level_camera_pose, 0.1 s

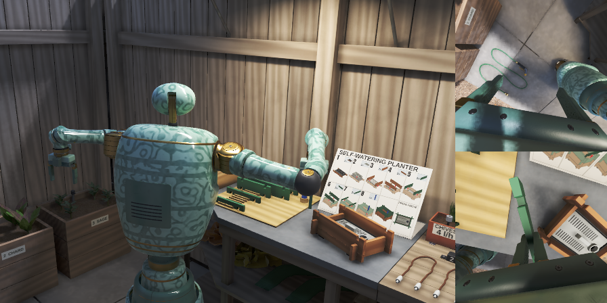R 366 642 1626, -1 100 0, 98 1 -22, 11. L -736 713 1828, 0 100 0, 96 0 -27, 110. Base. Camera 813, 1 29 96, 100 -3 0
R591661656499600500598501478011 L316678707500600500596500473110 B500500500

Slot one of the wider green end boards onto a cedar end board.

R602660646500600499593500463000
